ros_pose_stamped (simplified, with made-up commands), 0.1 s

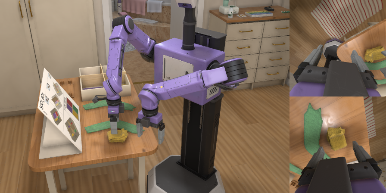R 501 -64 81, 0 -1 -100, 71 70 0, 94. L 476 145 107, 0 0 -100, 25 -97 -1, 94. Base. Camera 1264 917 917, -61 -62 -48, -71 71 -1
right_pose: {position: {x: 0.5010, y: -0.0642, z: 0.0814}, orientation: {x: 0.386, y: 0.922, z: -0.003, w: 0.001}}
right_gripper: {position: 0.0940}
left_pose: {position: {x: 0.4758, y: 0.1446, z: 0.1065}, orientation: {x: -0.992, y: -0.125, z: 0.001, w: 0.002}}
left_gripper: {position: 0.0940}
base: {forward: 0.0000, left: 0.0000, turn_left: 0.000}

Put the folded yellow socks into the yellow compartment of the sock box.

right_pose: {position: {x: 0.4952, y: -0.0622, z: 0.0678}, orientation: {x: 0.366, y: 0.931, z: -0.003, w: 0.001}}
